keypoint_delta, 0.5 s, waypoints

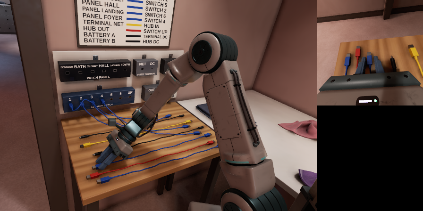R -148 539 559, -61 70 -37, -51 2 86, 24. Base. Camera 555, 5 45 89, 99 -11 0

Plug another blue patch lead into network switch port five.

R504490498486503525511502484 B500500500
